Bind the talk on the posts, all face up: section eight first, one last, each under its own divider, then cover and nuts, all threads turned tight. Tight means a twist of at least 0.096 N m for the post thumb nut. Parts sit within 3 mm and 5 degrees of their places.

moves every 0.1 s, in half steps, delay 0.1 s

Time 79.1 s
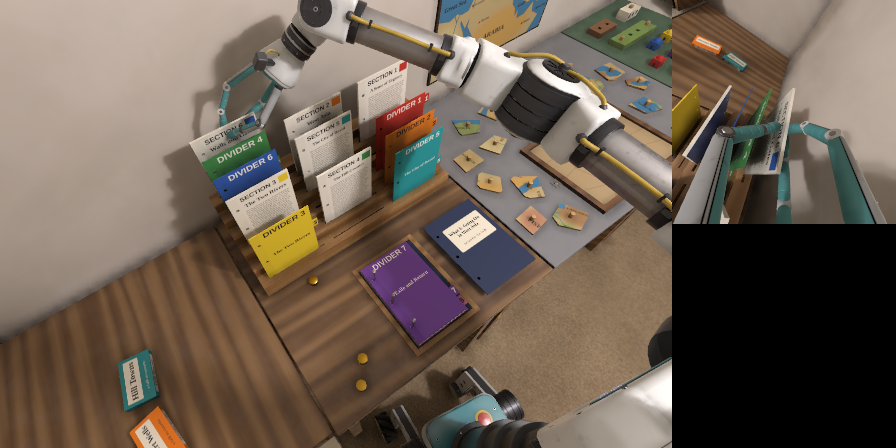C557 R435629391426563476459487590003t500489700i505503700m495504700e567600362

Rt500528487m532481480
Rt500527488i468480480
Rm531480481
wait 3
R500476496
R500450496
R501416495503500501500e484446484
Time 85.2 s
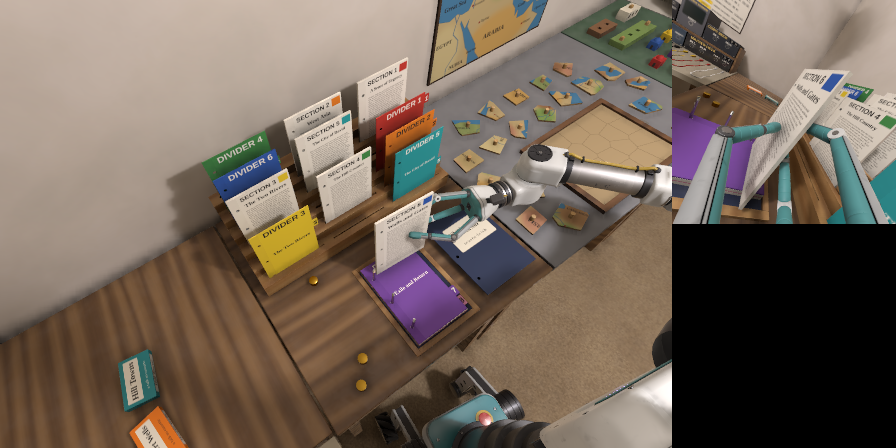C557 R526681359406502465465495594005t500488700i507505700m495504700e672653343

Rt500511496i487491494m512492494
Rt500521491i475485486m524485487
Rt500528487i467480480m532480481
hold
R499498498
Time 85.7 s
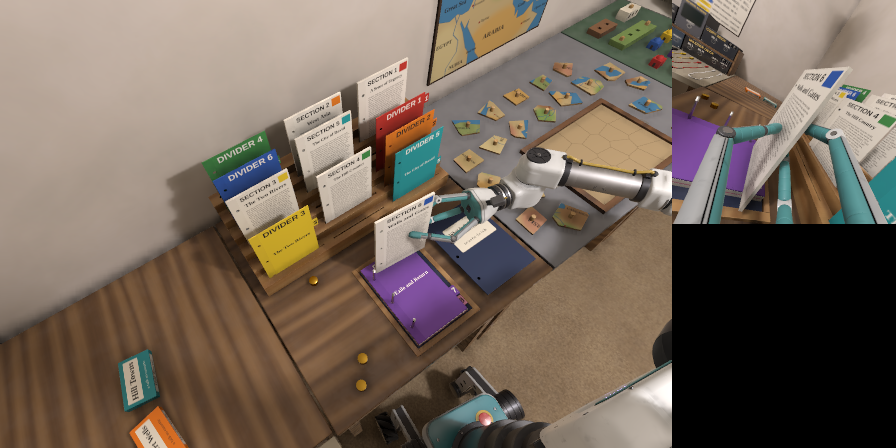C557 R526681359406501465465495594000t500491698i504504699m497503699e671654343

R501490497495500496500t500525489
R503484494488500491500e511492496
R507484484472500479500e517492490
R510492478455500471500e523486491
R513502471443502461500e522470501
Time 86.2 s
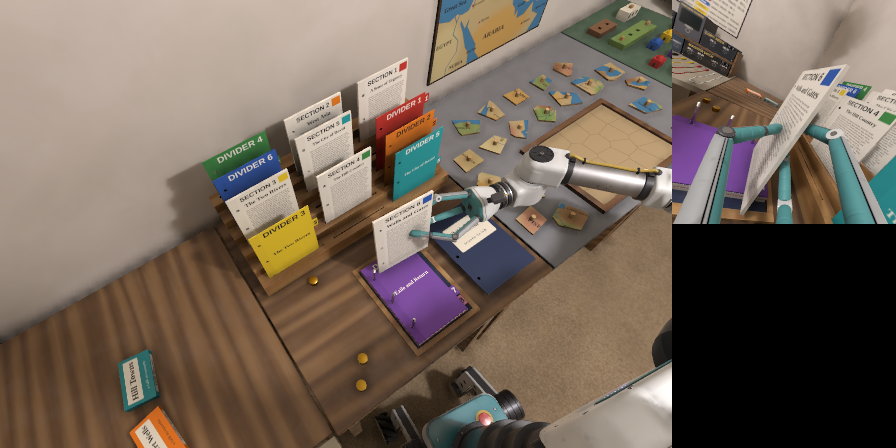C557 R527680358406503465465503594000t500492698i504504699m497503699e673653343

R516506472435502457500
R515508470433502453500
R515506470432502454500
R515506470432502454500
R515502470432502454500
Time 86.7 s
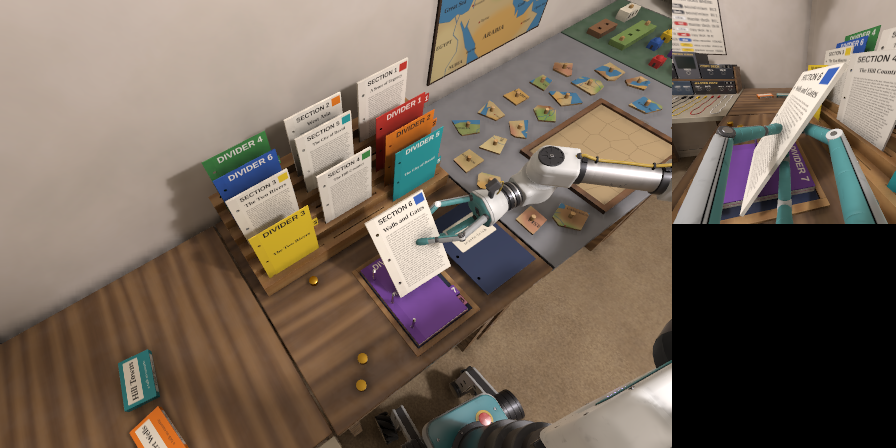C557 R530682353408514462473548584000t500492698i504504699m497503699e676645345

R515500470432500454500
R514500473433500453500
R514502473433502453500e494466522
R511502471433502453500
R496504465442502460500
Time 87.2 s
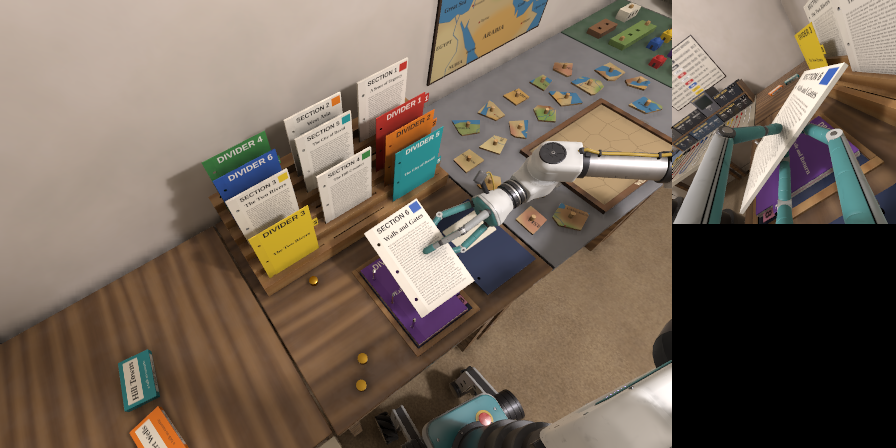C557 R534684347415524453500589546000t500492698i504504699m497503699e676638349

R480506461454500469500
R473514465472500479500
R476522475
R485518486
hold
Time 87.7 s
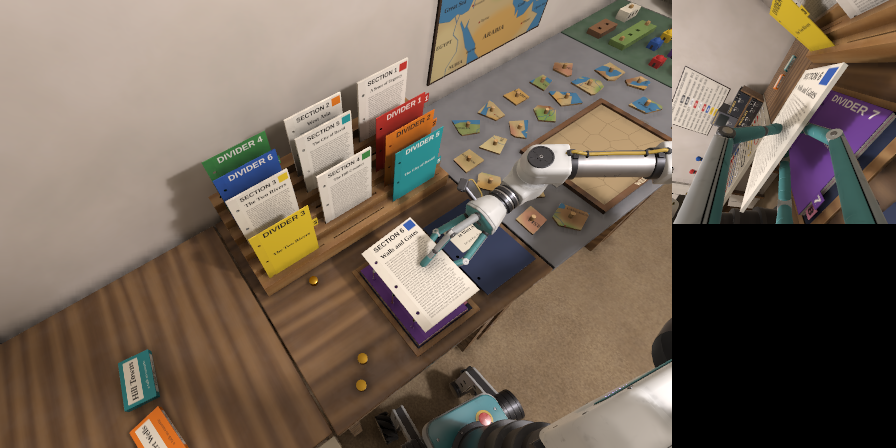C557 R532686340420526446520596517000t500492698i504504699m497503699e672637353

hold
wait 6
R497496499
hold
hold
hold
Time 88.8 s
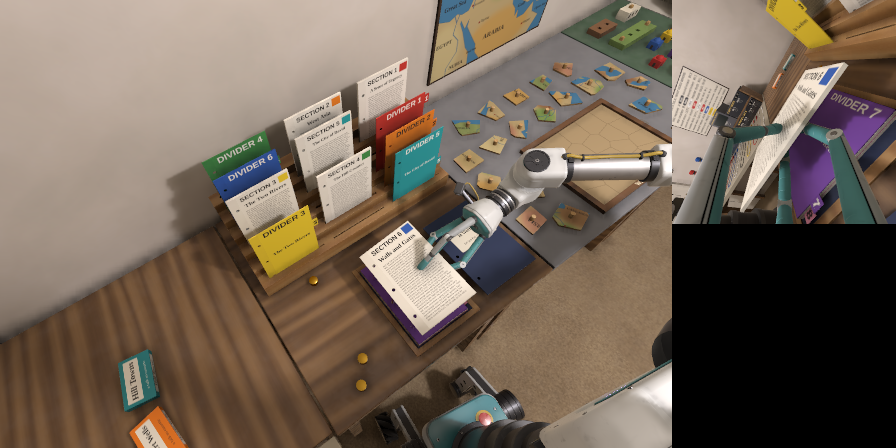C557 R531688339420526446520596517000t500492698i504504699m497503699e671638353

hold
R501508497
R502516499
R502520499498500501500
R499514498
R498510497
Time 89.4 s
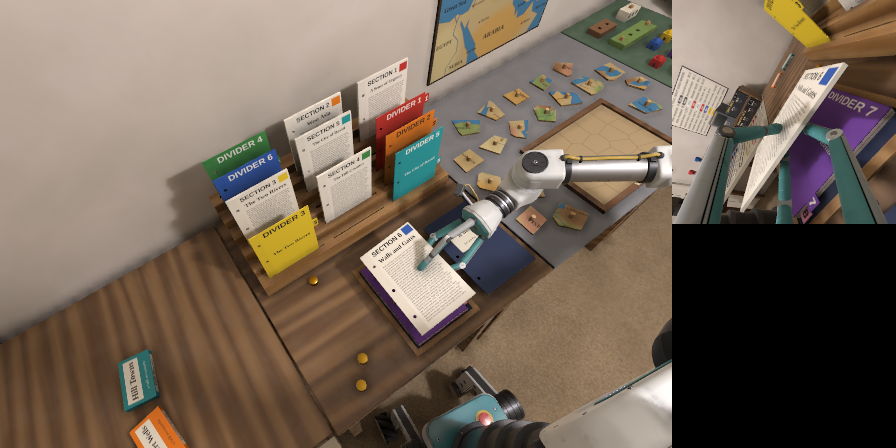C557 R531690340420526446520596517000t500492698i504504699m497503699e670639353

R497510495
R498510497
R498512497
R499514498
R499514498
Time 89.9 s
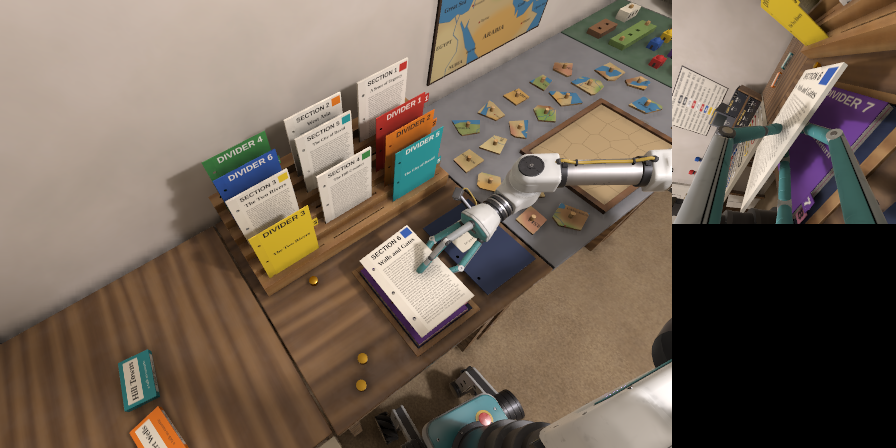C557 R531693339420526446520597516000t500492698i504504699m497503699e670641353

R499510498
hold
hold
hold
R499504498503500498500
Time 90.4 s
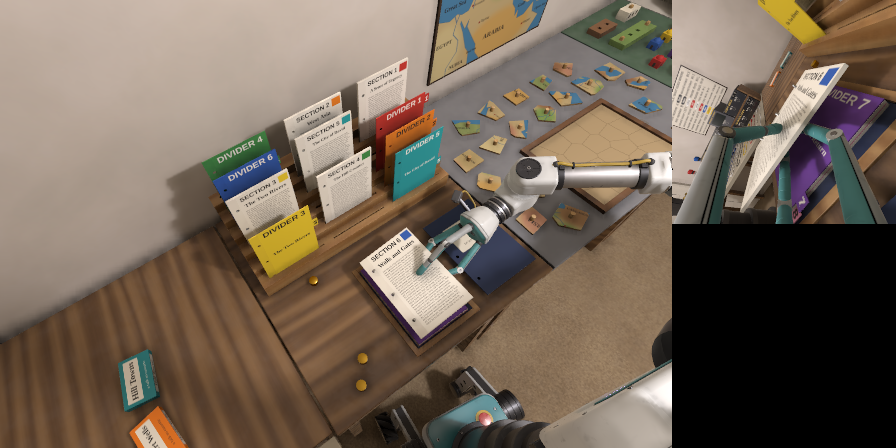C557 R531695339420525446520597516000t500492698i504504699m497503699e669642352

R499512498504500495500
R498522497505500493500
R498532497506502490500
R498532497507502489500
R498526497t500519492i476485487m524485487
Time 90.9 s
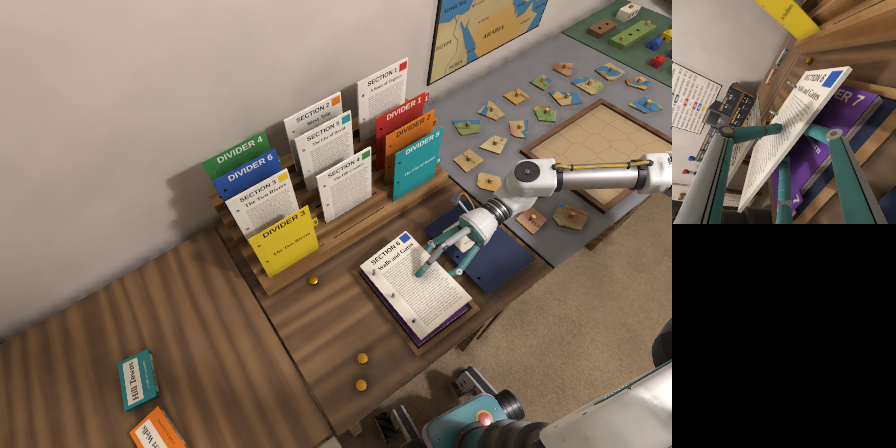C557 R531698339421529446522596518000t500492698i504504699m497503699e669642353

R498514497504500495500t500507498i491495497m508495497
Rt500499500i501500500m499500500
Rt500499500i501500500m499500500
Rt500499499i501500499m499500499
Rt500498499i501500499m498500499
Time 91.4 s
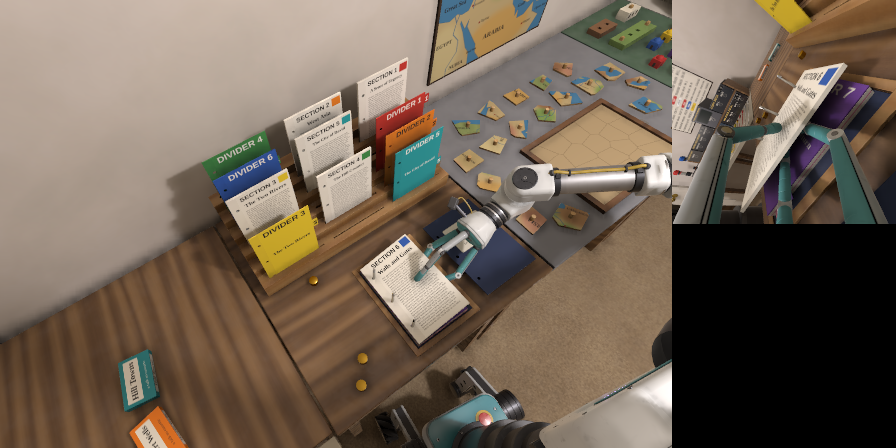C557 R531703339422534448527594521004t500490699i506505700m495505699e668642353

Rt500497500i502501500m497501500
Ri502501500
Rt500501500i502501500m498500500
Ri502500500m498500500
Rt500502500
Rm499499500
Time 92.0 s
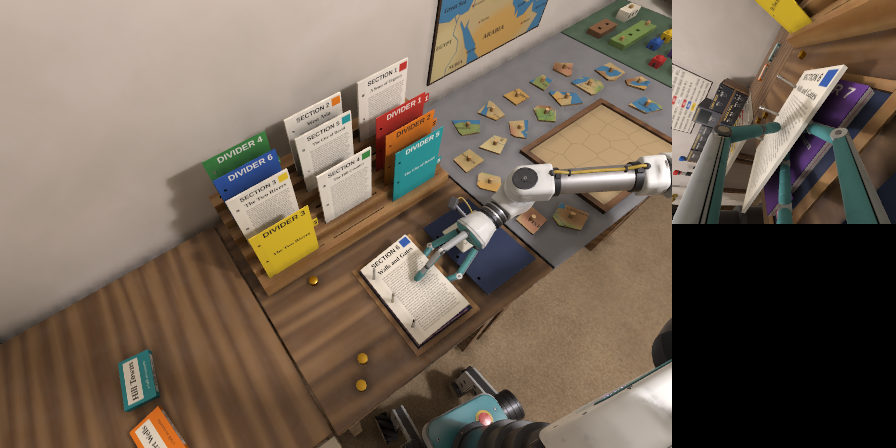C557 R531703339422534448527594521010t500488698i509507699m492507699e668641353

Ri500499500
Rm500498500
hold
R505496501502500496500t500497500i505501500m495501500
R514496508506500490500t500496501m493502500
R528496516510502485500t500496501m493502500e517458506
R538498522513502479500i502500501m495500501e524448505
R546496527515502475500i501499500m498500500
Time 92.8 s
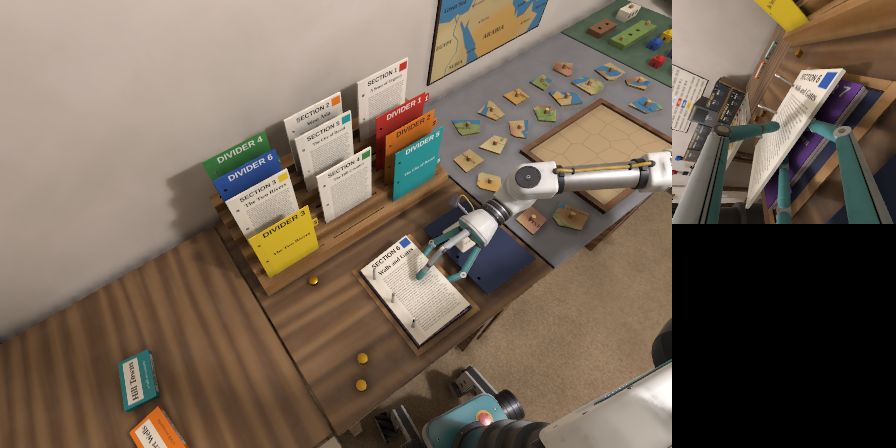C557 R533703340423538448531592523020t500485699i514509699m485509699e669639354

R548496527516502472500i501499500m501499500
R549490529514502476500m503499500
R553482532509502483500i500499500
R545456529506500490500
R527424523
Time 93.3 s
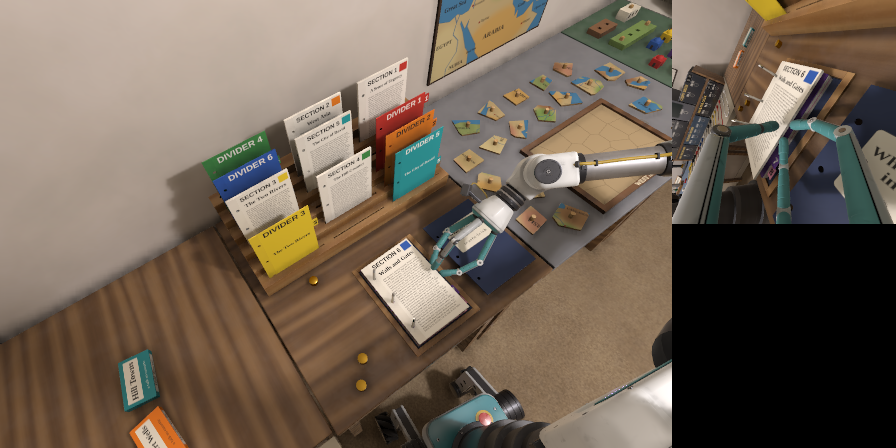C557 R543703347430555454546583531021t500484699i515508700m485508700e675628354

R492396514510494501500i499500500
R452384509524484509500
R418382506541472518500e458474538
R394382504552464523500e433478553
R382382504559462526500e422476557
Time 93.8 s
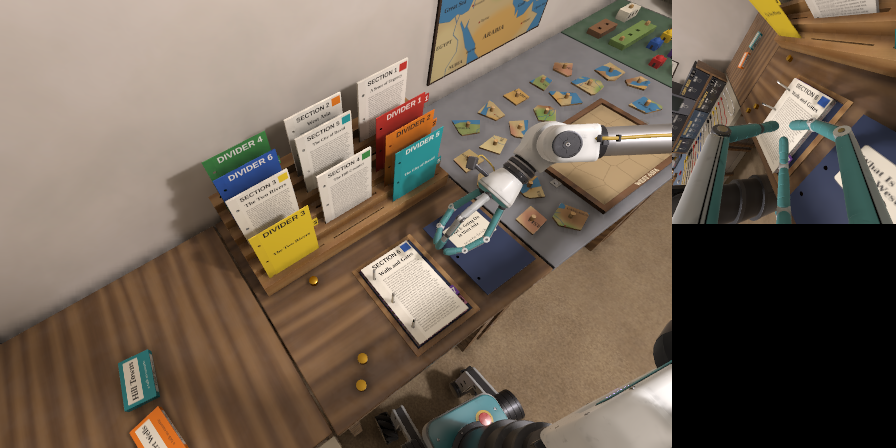C557 R541684352432559456541580544020t500484699i514508700m486508700e675622355

R376382502562460527500e413476557
R376384502563460528500e405472555
R376384502563458528500
R376388505563460528500
R372392510562462527500
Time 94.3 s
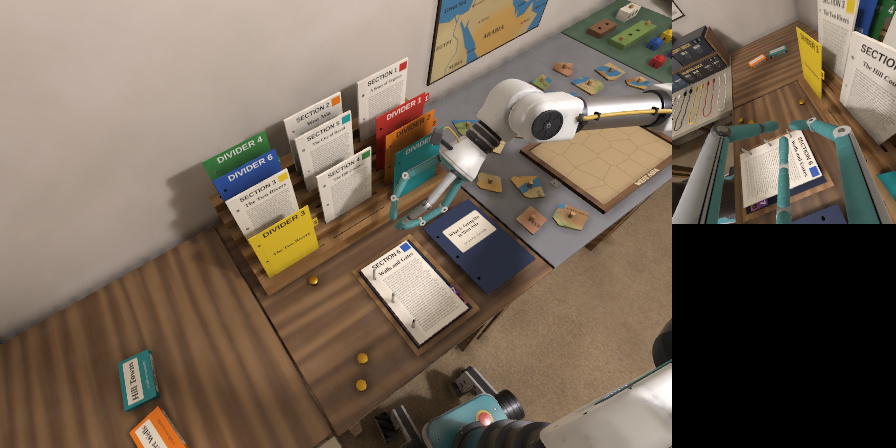C557 R519663353432563463513560579020t500484699i514508700m486508700e656616367

R368406519556464525500
R363422531547470521500
R360440542541474518500e372478523
R360454549535478517500e370480515
R357462553531480514500e370482506
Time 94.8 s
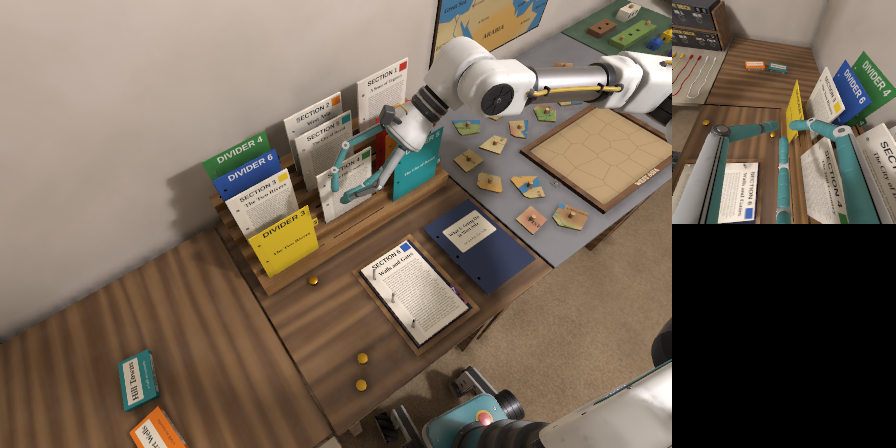C557 R488642359430565470479521596020t500484699i514508700m486508700e629610375

R358466554530482515500
R358466554529482513500
R360468553529484513500
R377472546528486512500
R404476535522490510500
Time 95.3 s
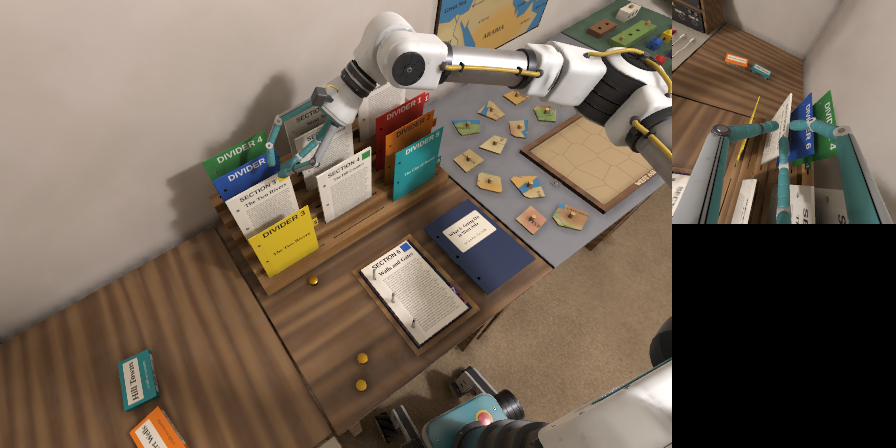C557 R458635371428564473464498593020t500484699i514508700m486508700e600607375

R439484522516494507500
R469490511
hold
hold
R501498497500500500500
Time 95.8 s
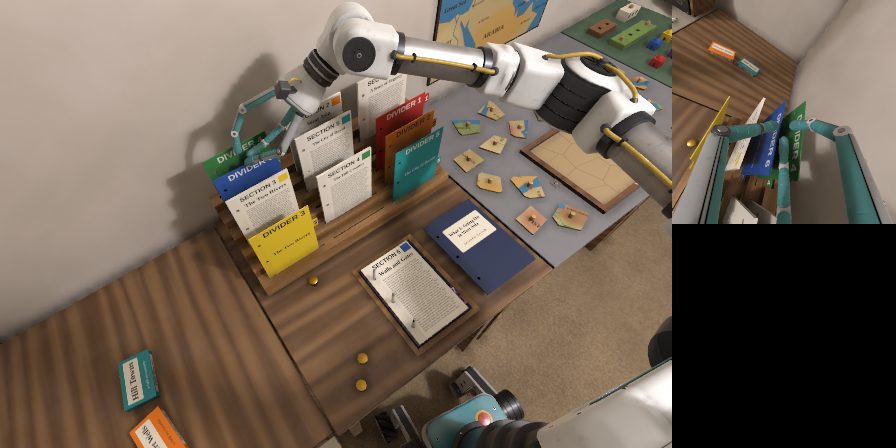C557 R445632376426563476459487590020t500484699i514508700m486508700e586605371

R501498497
hold
hold
R498512497
R496524498
R497538499e500518500
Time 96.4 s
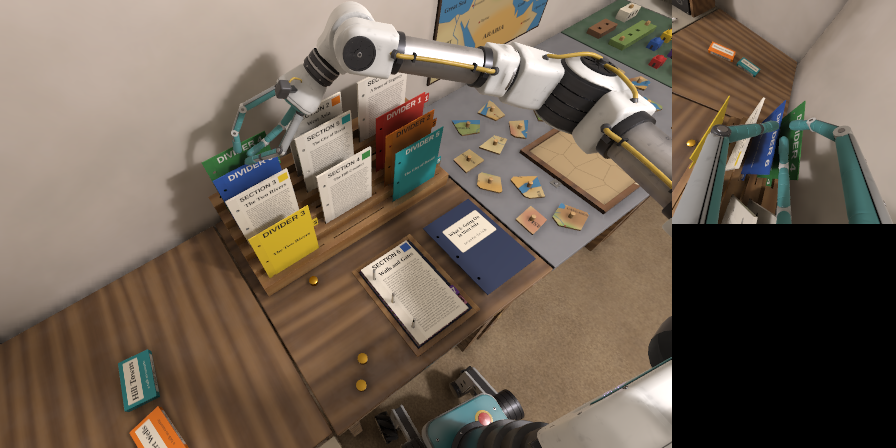C557 R445632377426563476459487590020t500484699i514508700m486508700e586605371

R497542499e502520499
R499540498e504518500
R498532497t500502500i497498500m503499500
R498520497t500504500i495497500m505498500
Rt500504500m505498500
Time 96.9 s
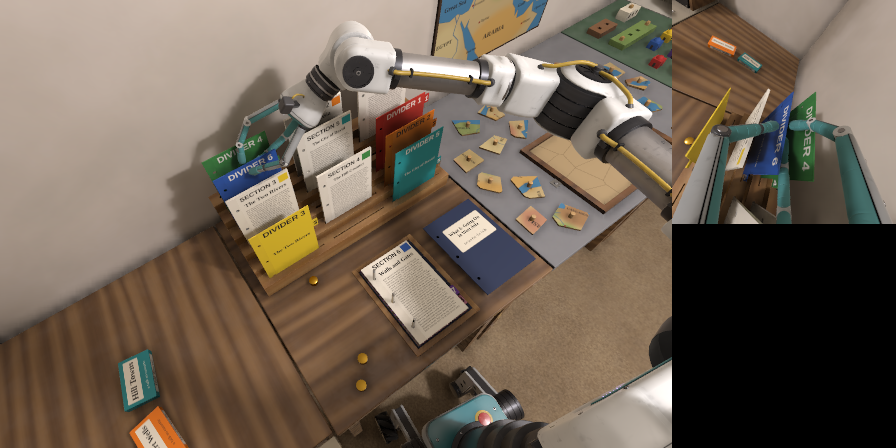C557 R445640377426563476459487590018t500485699i513508700m486508700e587609371

Rt500504500i495497500m505497500
Rt500504500i495497500m504497500
Rt500504500i495497500m505497500
Rt500501500i495497500m505497500
Rt500503499i495497498m505497498
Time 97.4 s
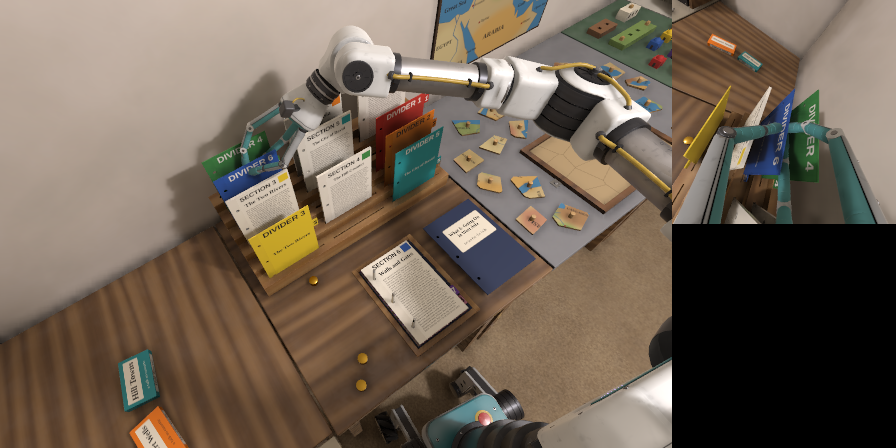C557 R445642377426563476459487590004t500491699i506504700m493504700e587609371

Rt500511495i485491492m514492492
Rt500519492i477487487m523487487
R501494497t500520491i475486486m524486486
R501474497t500519492m524486487
R501448497
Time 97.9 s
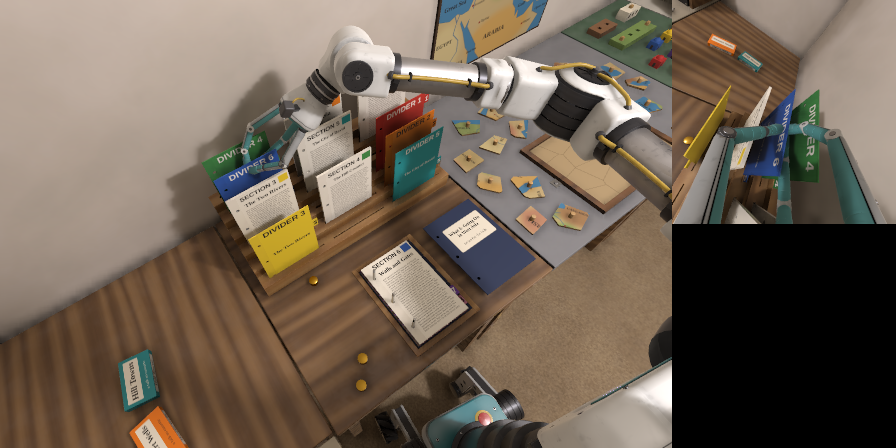C557 R445641377426563476459487590000t500493698i503503699m496503699e587609371

R498408497t500518493
R498376497
R500352496e480420489
R500344496e477412484
R500340496e473408477
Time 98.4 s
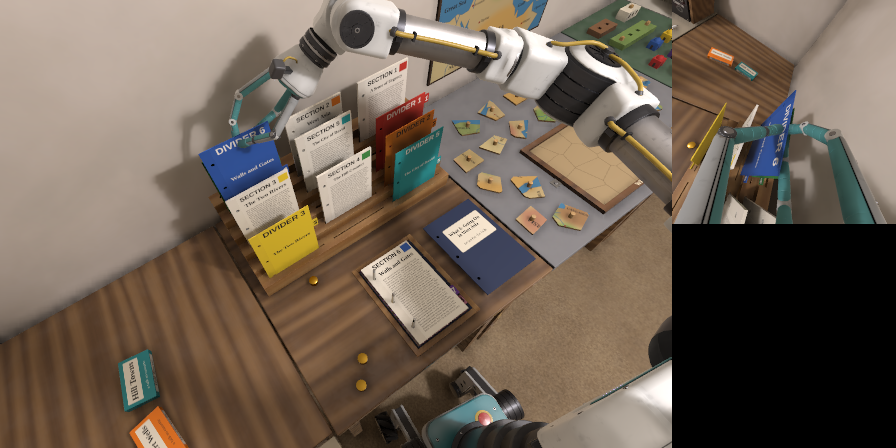C557 R445623377426563476459487590000t500493698i503503699m496503699e585600370

R500342496
R508344493
R521356488
R561410481
R601474471e608502539
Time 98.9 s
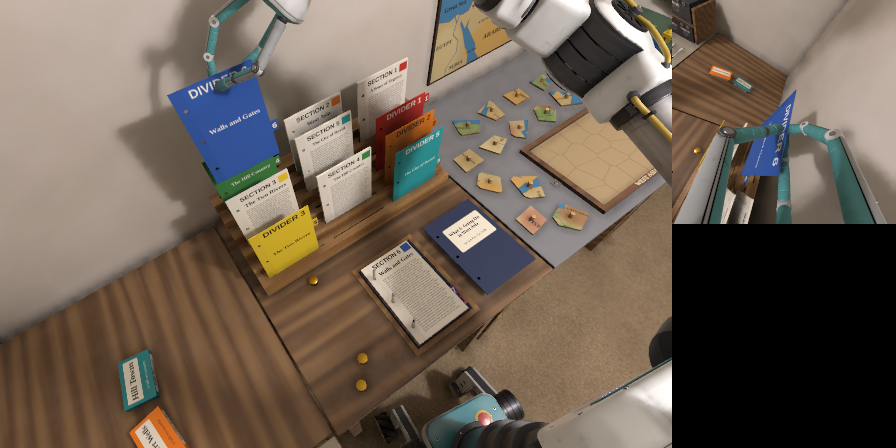C557 R446591377426563476459487590000t500493698i503503699m496503699e579582365

R634528468
R647554466
R646562461
R644566458e654554522
R642564457e653548508
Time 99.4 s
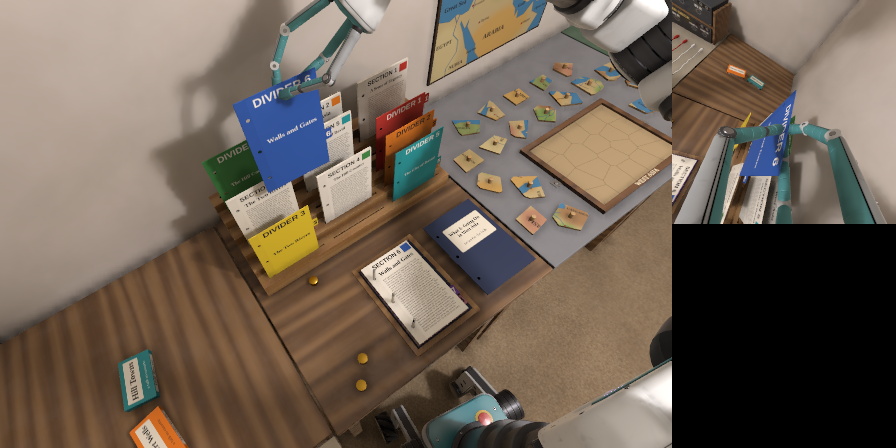C557 R474594370425562477460486591000t500493698i503503699m496503699e607587374

R643564459
R643564459
R642564462
R639568461
R631576463
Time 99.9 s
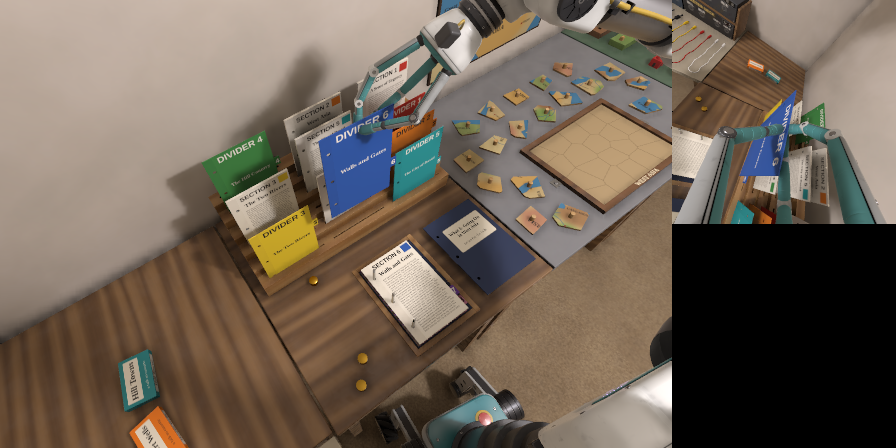C557 R504608363425562477460486591000t500493698i503503699m496503699e639597373

R605594469e622548452
R572614477498498497500e592548458
R538632485e563552468
R514638492495498496500e536554479
R503636494
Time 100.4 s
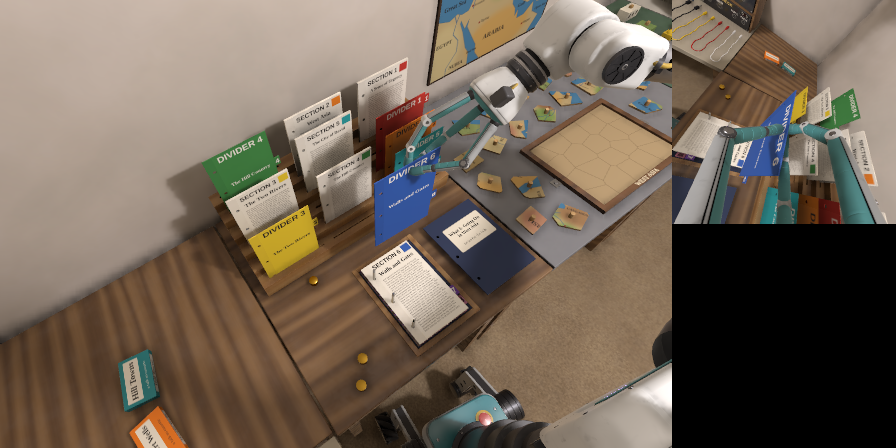C557 R522630358426563476459488591000t500493698i503503699m496503699e662607365

R500626493496500498500
R500600496
R500572496
R499548498
R498536497t500514495i482489491m518489491
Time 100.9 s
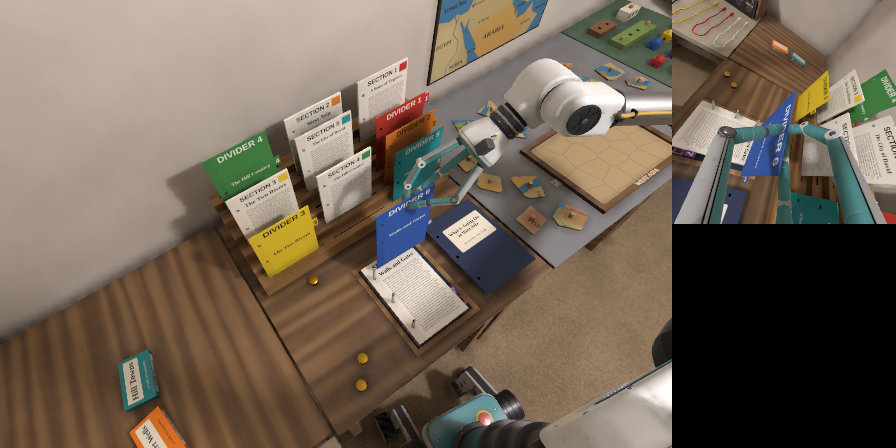C557 R523653358427563474459490591000t500493698i503503699m496503699e665617362

Rt500505498i494496497m506496497
Rt500499500i501500500m499500500
Rt500499500i501500500m499500500
R501502497i501500500m499500500
R501510497496500505500
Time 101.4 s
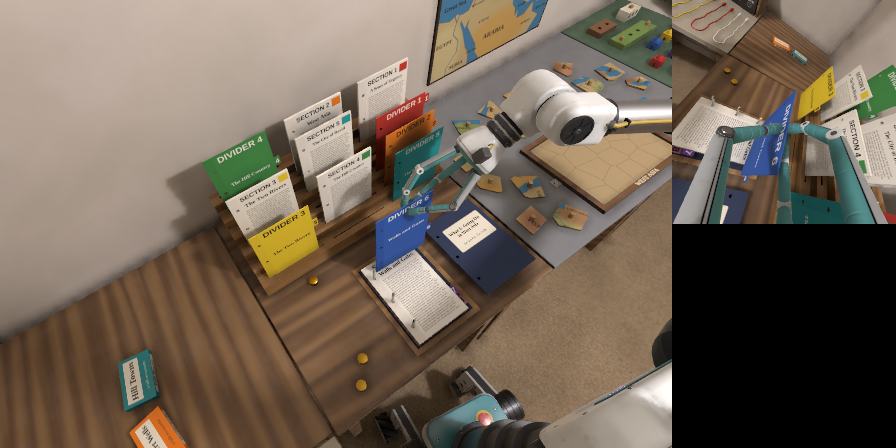C557 R523657358427563474459490591003t500491698i505504700m494504699e666619362

R503522501492498514500
R508542502484496528500
R512564505477494541500i499499499m501499499
R513580506472494551500t500501499
R514588508468494556500
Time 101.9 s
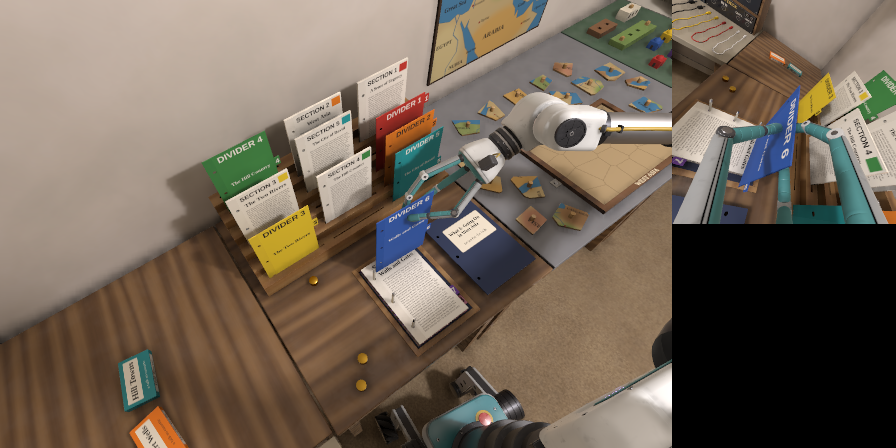C557 R524662358420551468458492590003t500491698i506504699m494504699e670625358

R512588509468496556500i498499499
R510582506469496555500
R507564505476496546500
R505544501482498533500t500496502i498498500m500499501e473596458
R503524501490498519500i497497501m502498501
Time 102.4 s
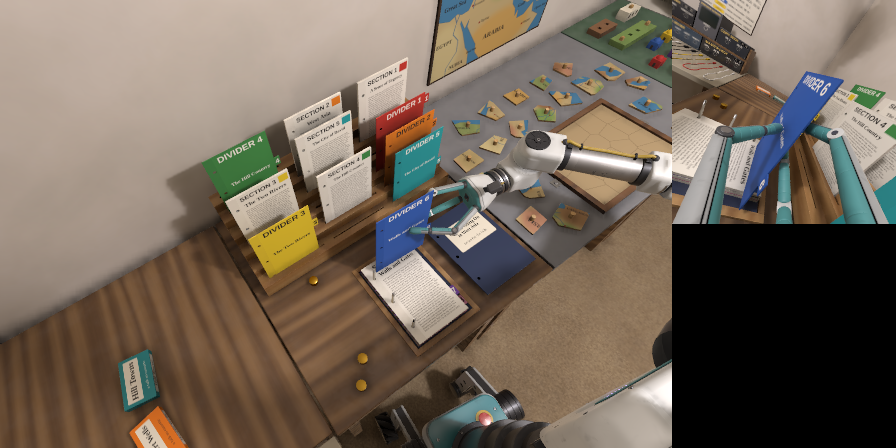C557 R526678359410507457457496590003t500491698i506504699m494504699e669649348

R501510497
Rt500501500i498499499
Rt500510497i488494494m512494495
Rt500502500i497499499m504499499
Rt500502499i495498498m506498498
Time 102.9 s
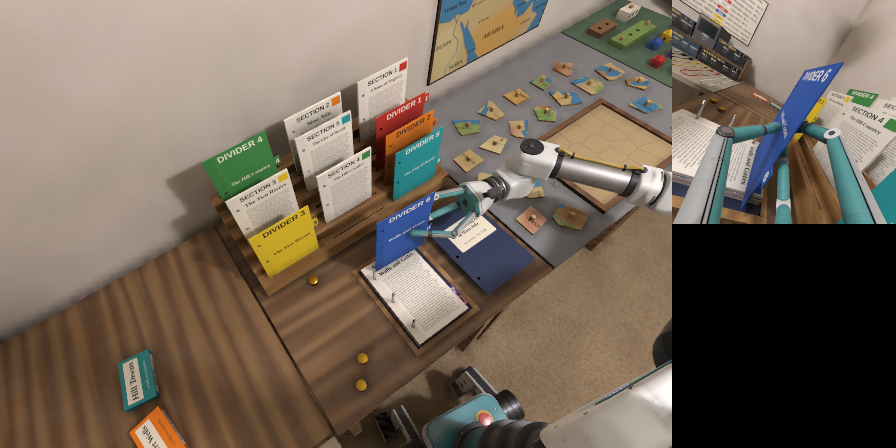C557 R526680359410500457457497590000t500490699i504502699m495502700e667656345

Rt500510496i485492493m515492493
Rt500518492i476487487m524487487
Rt500519492i474486486m527486486
Rm526486486
hold
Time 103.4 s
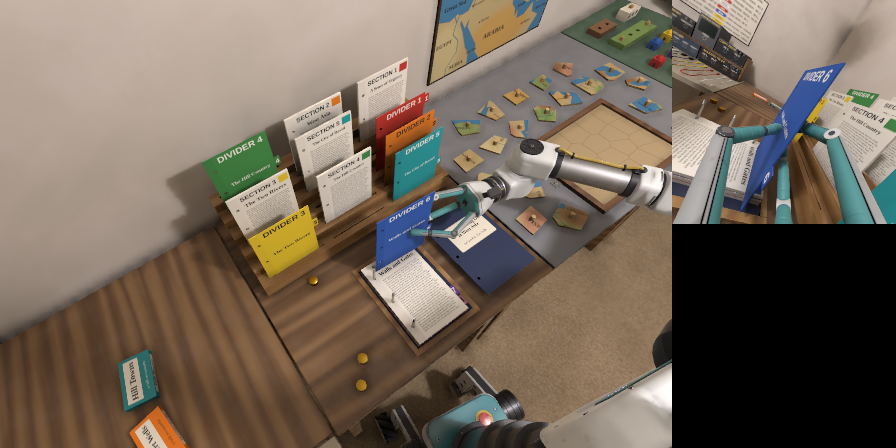C557 R526680359410500457457497590000t500492698i503501699m496501699e667656345

R500496496
R501490495495502496500
R502482492488502491500e513494495
R507486484472502479500e520486495
R510494478456504468500e527474498
R514504473444504456500
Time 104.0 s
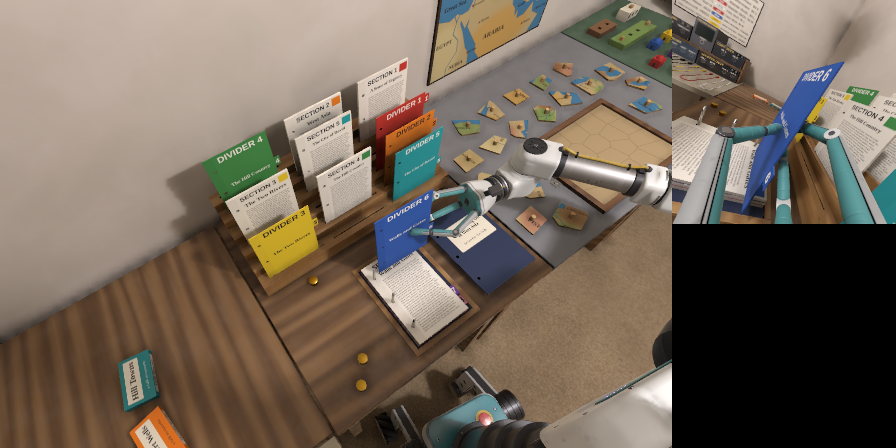C557 R526678359410501457457502590000t500492698i503501699m496501699e669655344

R515506470437506451500
R517508469434504450500
R517508469434506450500
R517504469434506450500
R517502469434506450500
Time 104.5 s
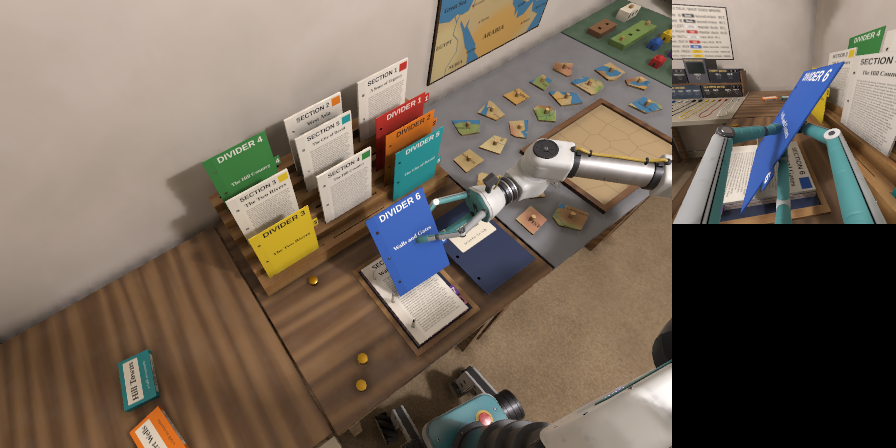C557 R530681353411513457470555578000t500492698i503501699m496501699e674646346

R515500470433504449500
R515500470433504449500e502458520
R515500470433504449500e499460519
R512502470434506450500e497466518
R498502464443504457500
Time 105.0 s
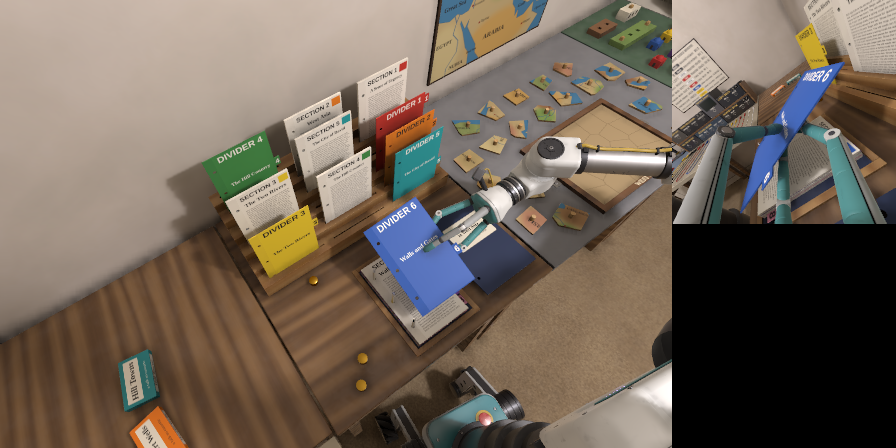C557 R534682347416523451500590543000t500492698i503501699m496501699e676636350

R482508462454504464500
R473514465471502478500
R476522475
R484518484
hold
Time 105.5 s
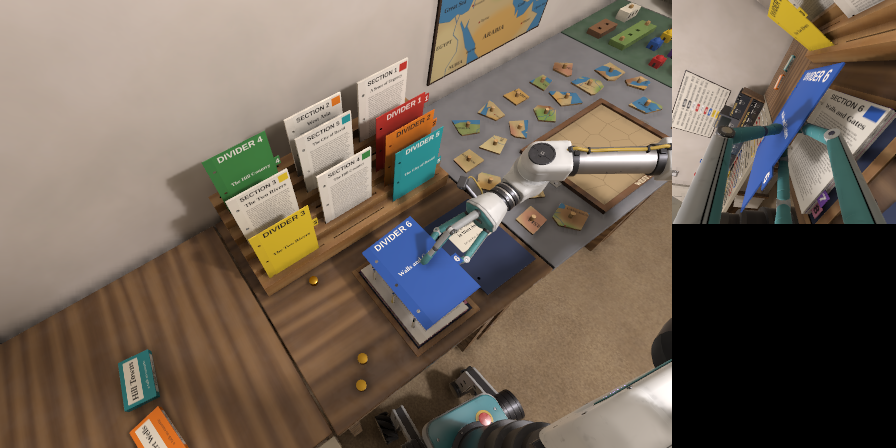C557 R532684340420526446522596514000t500492698i503501699m496501699e672635354

hold
R499498498
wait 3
R499506498503500501500
R501514497505500501500
R502522499505500501500
